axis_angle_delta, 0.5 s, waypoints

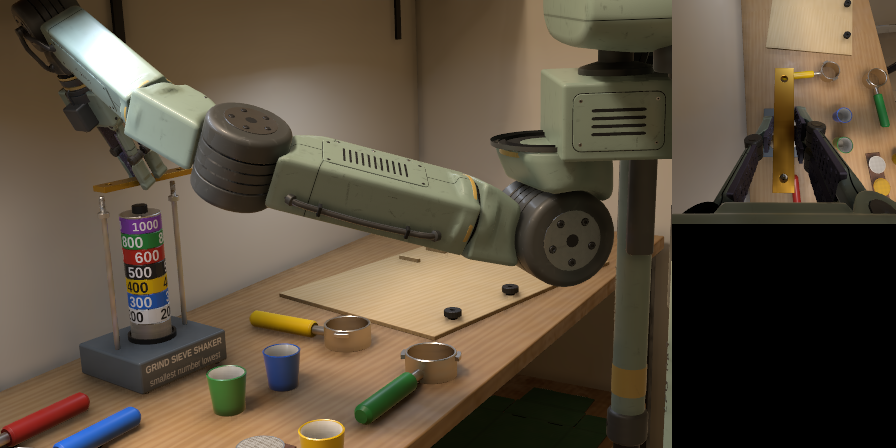R 764 -197 296, -27 -41 -87, -83 56 0, 25. Base. Camera 352 1058 509, 11 -97 -23, -99 -10 -5

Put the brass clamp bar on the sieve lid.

position: 0.7 1.1 0.0; rotation: 0.24 -0.11 0.96 0.6; gripper: 1.6
base: 0.0 0.0 0.0
